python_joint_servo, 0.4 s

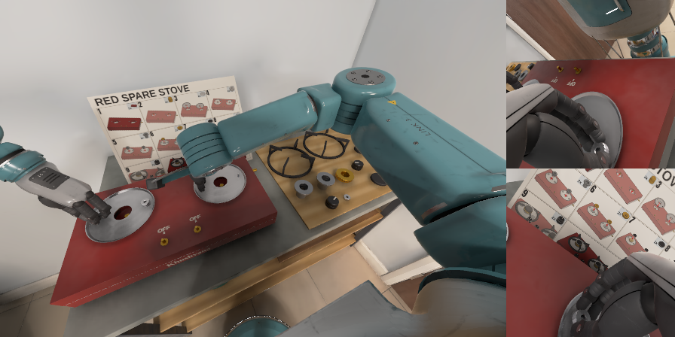R joints 107 20 -97 115 53 -84 103, 504 -12 917, 2 10 -99, 100 -5 2, 11, tips 15 33 125, 23 60 125, 6 59 125. L joints 111 46 -105 80 132 -84 -89, 501 239 917, -1 6 -100, 49 87 5, 11, tips 17 -33 124, 23 -58 125, 6 -60 124. Torso joints 221. Base. Head -23 46. Camera 179 -31 1276, 64 -27 -72, -39 -92 0
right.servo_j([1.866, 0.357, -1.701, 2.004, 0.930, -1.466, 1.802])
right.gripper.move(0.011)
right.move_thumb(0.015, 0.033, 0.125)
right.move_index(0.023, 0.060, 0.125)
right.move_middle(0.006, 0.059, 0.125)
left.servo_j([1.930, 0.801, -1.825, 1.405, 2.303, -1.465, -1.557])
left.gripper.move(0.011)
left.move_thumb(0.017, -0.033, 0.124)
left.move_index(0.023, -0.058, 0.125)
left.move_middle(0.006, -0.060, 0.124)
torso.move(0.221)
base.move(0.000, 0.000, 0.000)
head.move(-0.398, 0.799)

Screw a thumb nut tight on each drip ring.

right.servo_j([1.942, 0.053, -1.757, 1.640, 1.307, -1.824, 2.463])
right.gripper.move(0.000)
right.move_thumb(0.017, 0.049, 0.120)
right.move_index(0.022, 0.053, 0.123)
right.move_middle(0.006, 0.054, 0.123)
left.servo_j([1.909, 0.503, -1.858, 1.143, 2.208, -1.920, -2.247])
left.gripper.move(0.000)
left.move_thumb(0.014, -0.046, 0.120)
left.move_index(0.023, -0.053, 0.123)
left.move_middle(0.006, -0.056, 0.123)
head.move(-0.396, 0.800)
